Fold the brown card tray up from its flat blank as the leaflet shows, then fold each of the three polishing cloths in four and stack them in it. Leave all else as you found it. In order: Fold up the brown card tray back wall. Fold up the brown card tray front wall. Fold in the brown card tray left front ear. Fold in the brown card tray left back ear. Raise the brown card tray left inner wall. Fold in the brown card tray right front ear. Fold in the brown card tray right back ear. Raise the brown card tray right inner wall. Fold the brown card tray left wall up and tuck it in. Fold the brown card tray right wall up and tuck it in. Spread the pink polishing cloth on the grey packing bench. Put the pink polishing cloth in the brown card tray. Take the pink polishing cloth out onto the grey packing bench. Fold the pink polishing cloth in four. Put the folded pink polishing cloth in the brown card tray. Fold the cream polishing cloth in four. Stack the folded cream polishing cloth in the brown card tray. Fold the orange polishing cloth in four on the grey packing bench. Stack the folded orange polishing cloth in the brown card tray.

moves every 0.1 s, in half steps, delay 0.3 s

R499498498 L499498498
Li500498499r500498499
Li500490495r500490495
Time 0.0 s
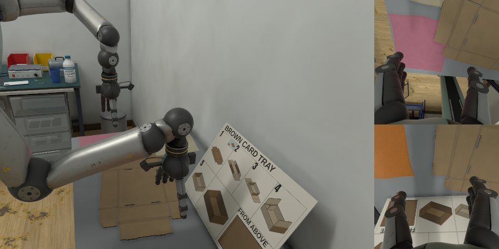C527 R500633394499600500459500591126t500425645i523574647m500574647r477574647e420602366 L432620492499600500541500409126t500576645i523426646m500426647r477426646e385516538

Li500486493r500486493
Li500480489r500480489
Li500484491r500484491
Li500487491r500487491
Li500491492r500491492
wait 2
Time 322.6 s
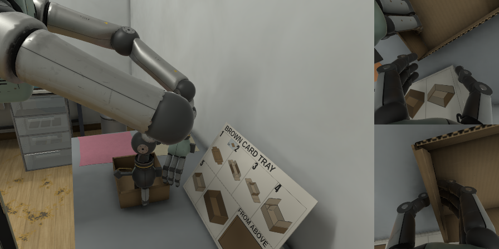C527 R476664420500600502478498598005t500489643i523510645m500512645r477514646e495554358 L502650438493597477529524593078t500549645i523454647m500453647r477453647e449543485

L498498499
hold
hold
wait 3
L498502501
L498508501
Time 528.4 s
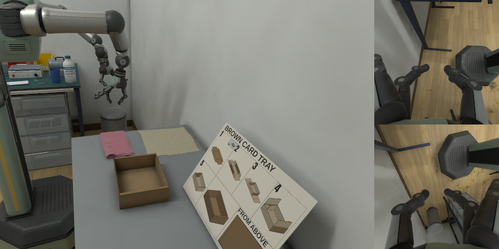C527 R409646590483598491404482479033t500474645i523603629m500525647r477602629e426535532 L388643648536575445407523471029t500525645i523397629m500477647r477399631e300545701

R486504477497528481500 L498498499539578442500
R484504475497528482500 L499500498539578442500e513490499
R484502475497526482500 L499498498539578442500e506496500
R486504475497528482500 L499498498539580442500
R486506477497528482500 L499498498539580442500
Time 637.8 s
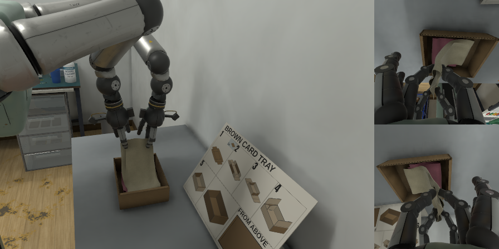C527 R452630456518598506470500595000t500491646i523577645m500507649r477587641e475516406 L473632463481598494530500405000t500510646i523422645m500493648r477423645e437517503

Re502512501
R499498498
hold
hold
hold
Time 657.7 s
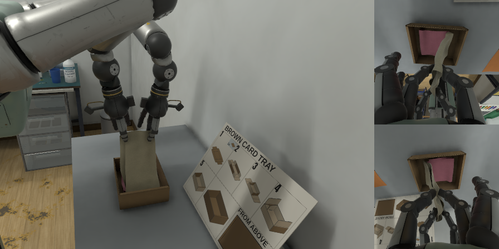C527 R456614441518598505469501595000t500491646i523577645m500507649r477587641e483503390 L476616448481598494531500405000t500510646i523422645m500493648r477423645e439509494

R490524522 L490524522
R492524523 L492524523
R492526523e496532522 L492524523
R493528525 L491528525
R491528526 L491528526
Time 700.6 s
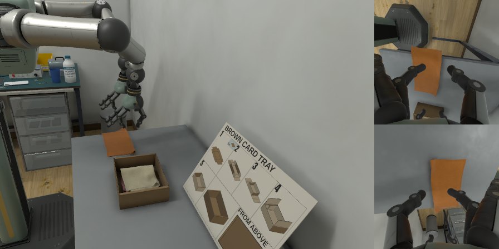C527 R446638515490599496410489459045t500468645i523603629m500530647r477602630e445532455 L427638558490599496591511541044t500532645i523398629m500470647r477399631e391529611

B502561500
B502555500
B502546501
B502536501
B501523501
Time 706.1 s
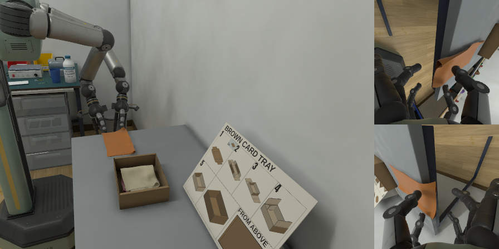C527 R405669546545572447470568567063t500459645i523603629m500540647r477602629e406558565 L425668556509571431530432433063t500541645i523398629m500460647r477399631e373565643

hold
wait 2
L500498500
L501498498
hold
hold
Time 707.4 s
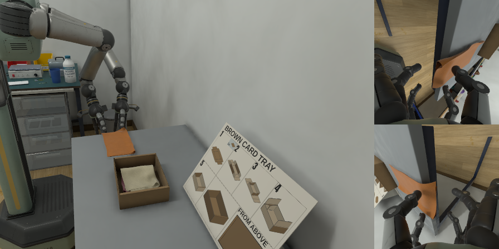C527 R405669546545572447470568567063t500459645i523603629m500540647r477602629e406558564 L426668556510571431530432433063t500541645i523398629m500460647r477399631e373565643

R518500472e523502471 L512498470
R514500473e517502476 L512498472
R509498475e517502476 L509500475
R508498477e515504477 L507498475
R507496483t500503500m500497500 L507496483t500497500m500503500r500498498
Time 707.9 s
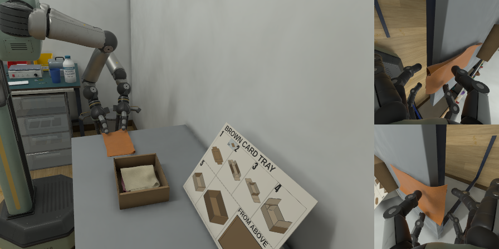C527 R410670539545572447470568567062t500459645i523603629m500539647r477602629e412558558 L430668548510572431529432433062t500541645i523398629m500461647r477399631e375566635

R502490492m500495499 L502490494t500497499i500501501m500505499r500499499
R498484501t500501500m500499500 L497488503t500499500i500499500m500501500r500498498
R494482507t500503500m500497500e500484508 L496488505t500497500m500503500
R494484507t500505500m500495500e496482513 L496488505t500495500m500505500
R496484505m500495500 L495488505m500505500
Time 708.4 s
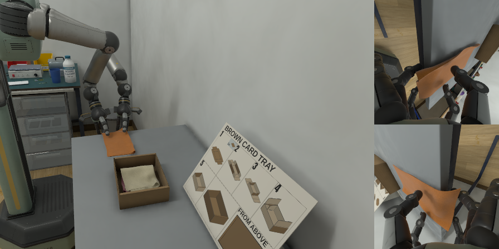C527 R411667536545572447470568567057t500461645i523603629m500536646r477602629e414557554 L431667545510572432529432433057t500539645i523397629m500464646r477400631e376566632

R497484503t500505500m500495500 L495486505t500495500m500505500
R497484503t500505500m500495500e500482506 L495488505t500495500i500499499m500505500
R497486503t500505500m500495500e497484510 L496490505t500495500m500505500
R495490505t500505500m500495500 L496492505t500495500m500505500
R495494505t500505500m500495500 L495496505t500494500m500505500
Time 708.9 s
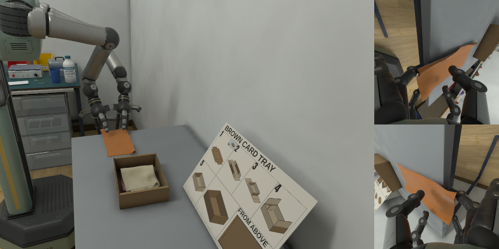C527 R411664537545572447470568567046t500466645i523603629m500530647r477602629e414553557 L430664546510572431529432433046t500533645i523398630m500469647r477400631e376564635

R496498505t500505500m500495500 L495500503t500494500m500505500
R497502503t500505500m500495500 L497504503t500494500m500505500
R497504503t500505500m500495500 L496504505t500494500m500505500
R497504503t500505500m500495500 Lt500494500m500505500
Rt500505500 Lt500497499i500499499m500503499r500498498
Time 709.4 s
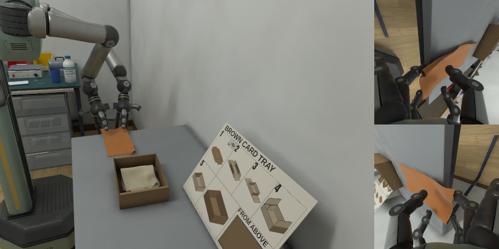C527 R410663539545572447470568567032t500473645i523603629m500523646r477602629e413552558 L430664547510572431529432433031t500526645i523399630m500477647r477400631e376563636

Rt500501500m500499500 Lt500494498i500501500m500508497r500499499
Rt500504499i500499501m500494498r500499501 Lt500499500i500499499m500501500r500498498
Rt500501500i500500499m500499500r500500499 Lt500497499m500504499r500498498
Rt500502500m500498500 Lt500494498i500500499m500507498r500501500
Rt500505498i500499501m500494498r500499501 Lt500501500i500497497m500499500r500497497
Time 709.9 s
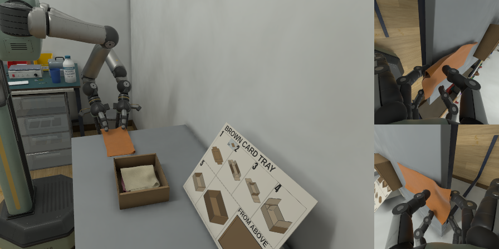C527 R410664539545572447470568567021t500478645i523602630m500517646r477602630e413553558 L430664548510572431529432433018t500519644i523401633m500483645r477401632e375564636

Rt500500501i500502498m500500501r500502498 Lt500498500i500498498m500503500r500497497
Rt500500501i500504496m500502501r500504496 Lt500503502i500497498m500495503r500496496
Rt500499501 Lm500496502
Lt500502501i500496496
Ri500502498r500502498 Li500496497m500498500
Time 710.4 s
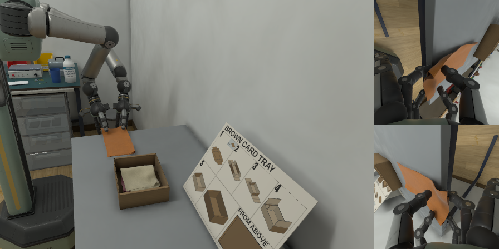C527 R410664539545572447470568567017t500480645i523600632m500515646r477600632e413553558 L430664548510572431529432433014t500518644i523402633m500486645r477403634e375564636

Rt500503500i500503497m500497500r500503497 L496500501t500498500m500503500r500494495
R498500501t500505500m500495500 Lt500495500m500505500
R497502503t500505500m500495500 L493502502
R495502503t500505500m500495500r500504496 Lt500495500m500505500
R495502503t500505500m500495500 L495502503t500495500m500505500
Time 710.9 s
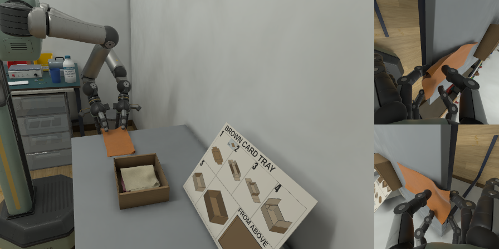C527 R410664539545572447470568567016t500482645i523599633m500516647r477598633e413553558 L430664548510572431529432433016t500518645i523398629m500484647r477400632e375564637

R497502503t500505500m500495500 L496502505t500495500m500505500
R497502503t500505500m500494500 L495502505t500495500m500505500
R497500503t500505500m500494500 L497500503t500495500m500506500
R497500503t500505500m500494500 L498500501t500495500m500506500
Rt500506499m500493499 L498500501t500494500m500506500
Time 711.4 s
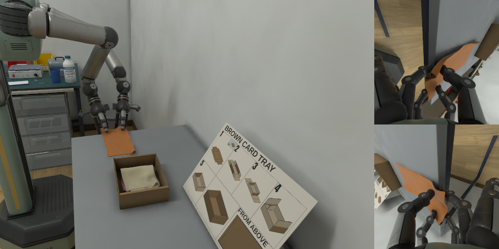C527 R409665540545572447470568567002t500488645i523599633m500509647r477598633e412554559 L429665549510572431529432433002t500511645i523398629m500491647r477398629e375564638

Rt500507499m500493499 Lt500493499m500508499
Rt500505498m500494497 Lt500495498m500507497
Rt500509496i500502498m500487494r500503497 Lt500490496i500503503m500514494r500502501
Rt500513494i500499501m500481491r500499500 Lt500486494i500506505m500520490r500505505
Rt500514494i500495504m500480490r500496503 Lt500486494m500521490r500506505
Ri500494504r500495504 Li500506505r500506505
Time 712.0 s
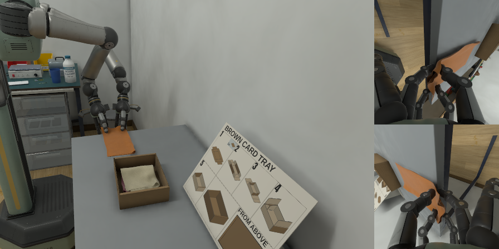C527 R409665541545572447470568567000t500490647i523599633m500507648r477598633e412554559 L429666549510572431529432433000t500510647i523398629m500492649r477398629e375564638

Ri500494504r500496503 Li500506505r500506505
Ri500494504 Li500507505r500507505
Ri500493504r500498501 Lr500507505
R498494499i500493504 L498494499i500504503
R498482499505500504500i500494504 L498480499505500504500i500505503r500505503
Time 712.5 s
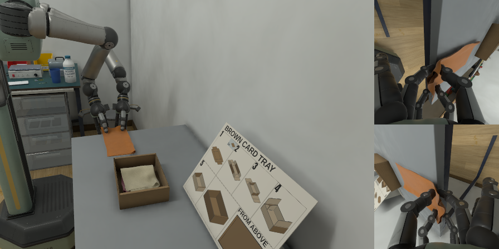C527 R409665540545572447470568567000t500490646i523591638m500507648r477591639e412554559 L429666549510572431529432433000t500509646i523406636m500493649r477406636e375564638

R498470499509500505500i500494503r500497502e517450492 L498466499509500505500
R499466498511500505500r500496502e510438501 L497462495509500505500i500502501
R499460498511500505500i500498501 L497458497511500505500i500502501r500503502
R498450499513502506500i500498501 L498450501515500506500i500503501r500503502
R498444501516502509500i500497501r500497502 L498444501516500509500
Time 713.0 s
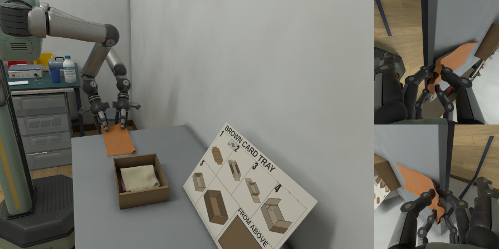C527 R409661541543575450469564570000t500490646i523582643m500507648r477588641e414545559 L429661549509575434531435430000t500509646i523414642m500493649r477414642e377559638

R498442501516502509500i500498501r500496502 L498442501516502509500i500503502r500501500
R497442503517502507500i500498500 L498440501519502507500i500504502r500499499
R497440503517502507500i500499500r500499500 L497440503519502507500r500499499
R497438503517502507500r500499500e517426438 L498440501517502507500i500501500r500502501
R497440503516502509500r500498501e512428433 L497440503516502509500i500501500
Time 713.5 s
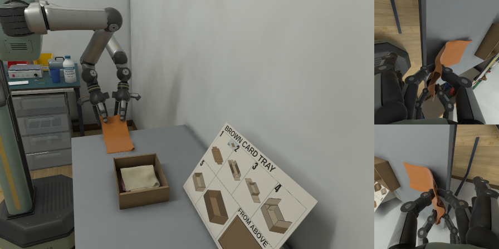C527 R409646541537585462465551579000t500490646i523579645m500507648r477581644e421528547 L429646550503585447535449421000t500509646i523418643m500493649r477417643e380543634

R496442507516502509500r500497501 L494440507516502509500i500502501
R490440520515502506500 L490438520517502507500r500502501
R485438533513502506500 L485440531515504506500
R483438539511504505500 L484438537513504506500i500501500
R482438541511504505500 L484438537513504506500r500501500
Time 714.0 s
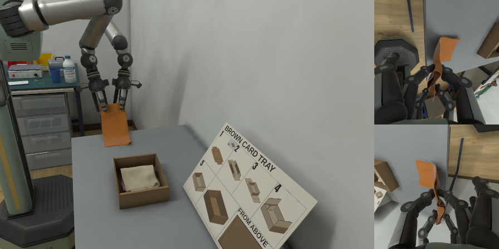C527 R408630544531592475464535586000t500490646i523577645m500507648r477578645e423509531 L428630552496592460536465414000t500509646i523421645m500492649r477419644e381528629

R483438539513504504500 L484438537513504506500
R484438537513504504500e484452467 L484440535513504506500r500501500
R484438537513504506500e482454468 L484438535513504506500r500502501
R482444541511502505500e485462473 L481442538513504506500
R478454548509502505500e483472493 L479452546511502505500
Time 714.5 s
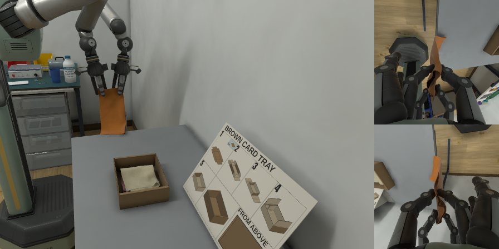C527 R405615553526595485465524591000t500491646i523577645m500507648r477578645e419496522 L424615561491595471535476410000t500509646i523423645m500492649r477420644e378513630

R477462554508502502500 L477462552508502502500
R476466558508502502500 L476466558508502502500
R473466559508502502500 L474466557507502504500e478460521
R474466555507502504500 L473466553507502504500
R475466553507502504500 L475466553508502502500
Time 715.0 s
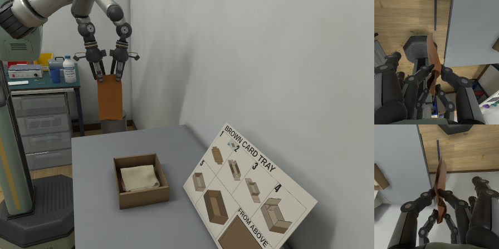C527 R400602566523597493467514593000t500491646i523577645m500507648r477578645e414487522 L420602573487597480533485407000t500509646i523422645m500492649r477422645e373501635

R475468553508502502500 L475466553508502502500
R474468555508502502500 L475466553507502504500
R474466555508502502500e481486522 L475466553509502505500
R477466554508502502500e480484519 L475468553510502503500
R477466554508502502500 L475466553508502502500
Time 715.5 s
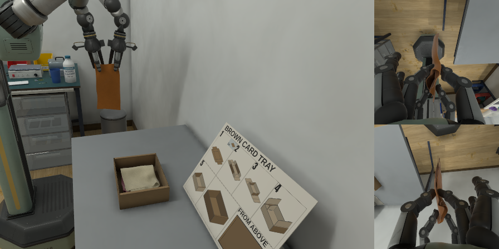C527 R394594581520598500468507595000t500491646i523577645m500507648r477578645e411484528 L414593588485598487532492406000t500509646i523422645m500492649r477422645e366491641

R476470547508502502500 L477470546505502504500
R486482527 L489482526
L496494507502500501500
L499500498502500501500
R499500498
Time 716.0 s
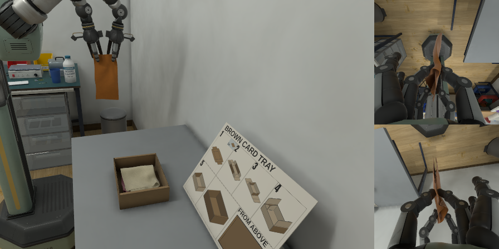C527 R388585595518598506470500595000t500491646i523577645m500507648r477578645e406481533 L408585601482598493531499405000t500509646i523422645m500492649r477422645e360484645

hold
hold
L498498501
hold
L498498499
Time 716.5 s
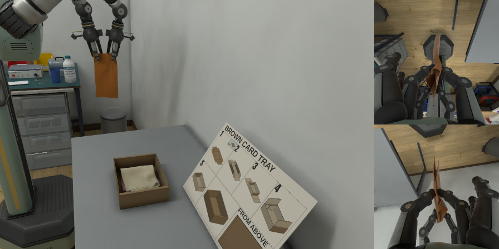C527 R388585595518598506470500595000t500491646i523577645m500507648r477578645e406481533 L408585601482598494531500405000t500509646i523422645m500492649r477422645e360484645

R499498498
hold
hold
hold
hold
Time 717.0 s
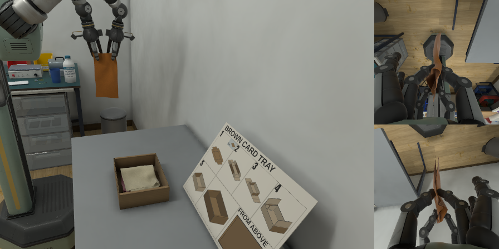C527 R388585595518598506470500595000t500491646i523577645m500507648r477578645e406481533 L408585602482598494531500405000t500509646i523422645m500492649r477422645e360484645

hold
hold
hold
hold
hold
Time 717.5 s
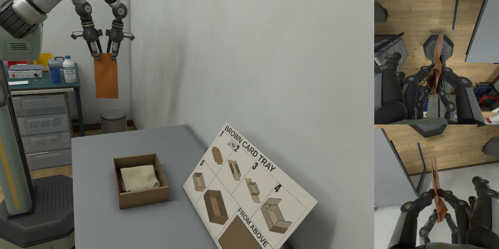C527 R388585595518598506470500595000t500491646i523577645m500507648r477578645e406481533 L408585602482598494531500405000t500509646i523422645m500492649r477422645e360484645

hold
hold
hold
hold
hold
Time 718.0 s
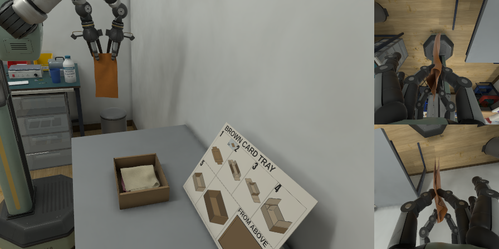C527 R388585595518598506470500595000t500491646i523577645m500507648r477578645e406481533 L408585602482598494531500405000t500509646i523422645m500492649r477422645e360484645

hold
hold
hold
hold
hold
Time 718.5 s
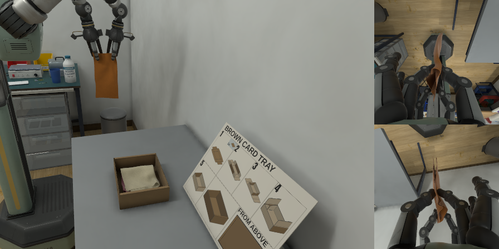C527 R388585595518598506470500595000t500491646i523577645m500507648r477578645e406481533 L408585602482598494531500405000t500509646i523422645m500492649r477422645e360484645

hold
hold
hold
hold
hold
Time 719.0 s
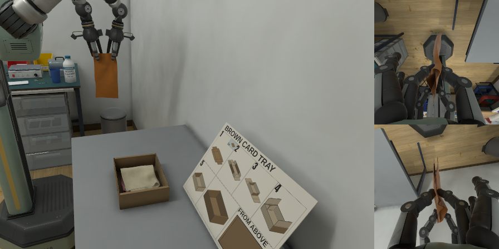C527 R388585595518598506470500595000t500491646i523577645m500507648r477578645e406481533 L408585602482598494531500405000t500509646i523422645m500492649r477422645e360484645

hold
hold
hold
hold
hold
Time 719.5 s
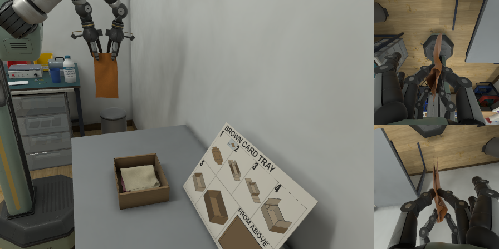C527 R388585595518598506470500595000t500491646i523577645m500507648r477578645e406481533 L408585602482598494531500405000t500509646i523422645m500492649r477422645e360484645

B500497500
B500491500
B500484500
B500479500
B500473500
B500467500
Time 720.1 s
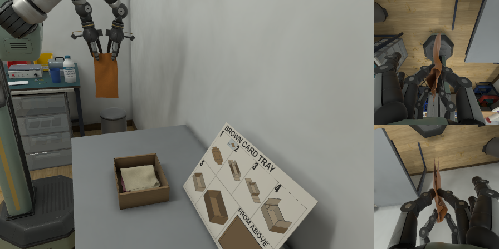C527 R389585593518598505470500595000t500491646i523577645m500507648r477578645e408481529 L409585599482598493531499405000t500509646i523422645m500492649r477422645e361484642

B500461500
B500457500
B500451500
B500447500
B500443499
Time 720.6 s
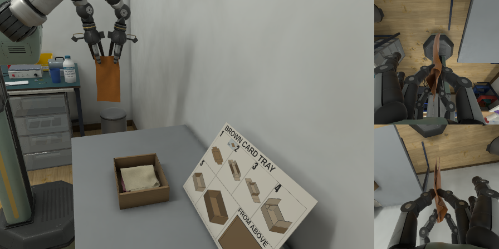C527 R397585575518598506470500595000t500491646i523577645m500507648r477578645e415481512 L417585582482598494531500405000t500509646i523422645m500492649r477422645e369484625

B500441499
B500437500
B500433500
B500431500
B500430500
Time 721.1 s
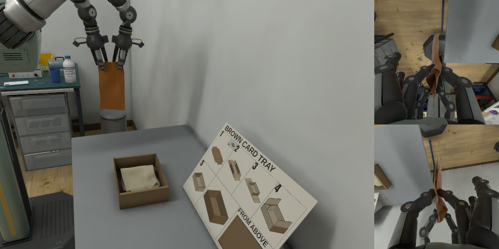C527 R410585546518598506470500595000t500491646i523577645m500507648r477578645e428481484 L430585553482598494530500405000t500509646i523422645m500492649r477422645e381484596

B500428499
B500427499
B500426500
B500426500
B499427500
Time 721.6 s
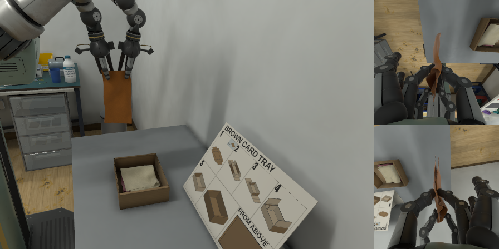C527 R425585511518598506470500595000t500491646i523577645m500507648r477578645e443481448 L445585518482598494530500405000t500509646i523422645m500492649r477422645e397484561

B499429500
B500430499
B500433499
B500435500
B500439500
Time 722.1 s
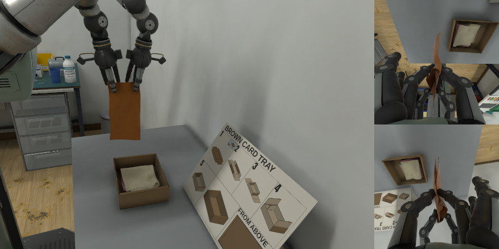C527 R441585475518598506470500595000t500491646i523577645m500507648r477578645e459481413 L461585481482598494530500405000t500509646i523422645m500492649r477422645e413484525

B500443500
B500446500
B500451500
B500456500
B500461500
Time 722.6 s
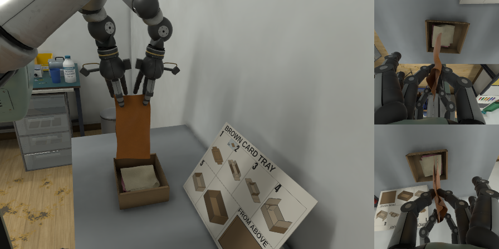C527 R454585445518598506470500595000t500491646i523577645m500507648r477578645e472481383 L474585451481598494530500405000t500509646i523422645m500492649r477422645e426484495

B500466499
B500472499
B500477500
B500483500
B500489500
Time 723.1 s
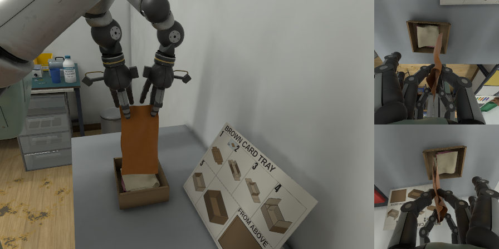C527 R462585426518598506470500596000t500491646i523577645m500507648r477578645e480481364 L482585433481598494530500405000t500509646i523422645m500492649r477422645e434484477

hold
hold
hold
hold
hold
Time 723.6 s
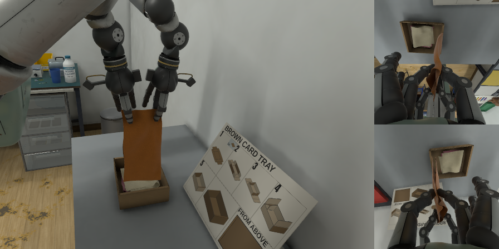C527 R464585422518598506470500596000t500491646i523577645m500507648r477578645e482481360 L484585428482598494530500405000t500509646i523422645m500492649r477422645e436484472

hold
hold
hold
hold
hold
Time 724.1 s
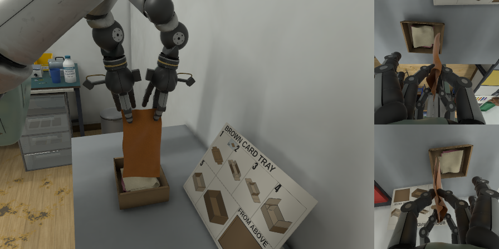C527 R464585422518598506470500596000t500491646i523577645m500507648r477578645e482481360 L484585428482598494530500405000t500509646i523422645m500492649r477422645e436484472

hold
hold
hold
hold
hold
